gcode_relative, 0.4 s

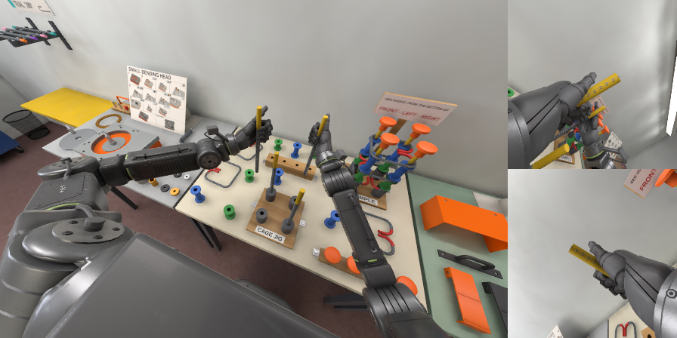R 601 58 313, 30 93 23, 95 -31 0, 0, tips 54 81 66, 18 39 60, 4 39 56, -10 36 51, -24 35 47. L 493 125 351, 9 -97 23, -100 -9 -1, 0, tips 54 -81 66, 19 -38 59, 4 -39 56, -10 -36 51, -24 -35 47. Base. Camera 125 32 643, 58 25 -78, 40 -92 0

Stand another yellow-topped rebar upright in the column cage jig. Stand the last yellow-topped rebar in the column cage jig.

T1 G91 G1 X-66.9 Y16.7 Z-4.8 A0.2 B0.0 C7.8 S0.0
T1 M100 (middle) -0.1 -0.3 -1.0
T1 M100 (ring) 0.1 -1.0 -1.1
T2 G91 G1 X-68.3 Y-32.8 Z-11.5 A0.0 B-0.1 C-6.5 S0.0
T2 M100 (index) -0.3 0.8 -1.0
T2 M100 (ring) 0.1 1.2 -1.0
